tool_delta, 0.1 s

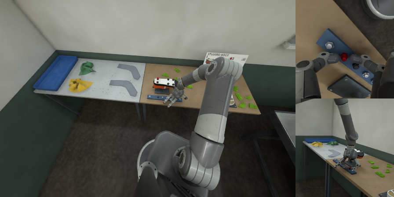R 289 916 523, 0 100 1, -82 1 -57, 23, tips 0 -24 157, 30 122 160, 0 22 159, -30 125 157. Camera 935, 0 87 50, 100 0 0

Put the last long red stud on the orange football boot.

R501501504500500500493t500503501i500503497m500495501r500500501
